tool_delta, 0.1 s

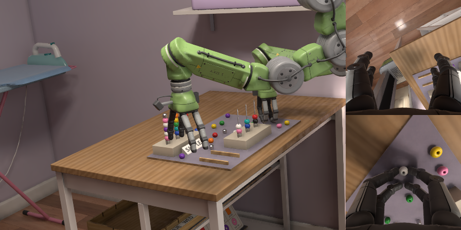R 301 654 2148, 0 100 1, 16 1 -99, 15, tips 19 -15 146, 18 16 146, -18 9 144, -18 -9 144. L -14 519 1580, 1 100 0, -43 0 90, 126, tips 18 74 147, 18 -74 147, -18 -74 147, -18 74 147. Base. Camera 676, -3 27 96, 99 11 0

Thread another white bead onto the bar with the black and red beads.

R500500501500500500485t500505498i500492498m500498500r500502500 L500501500500500500500 B500500500
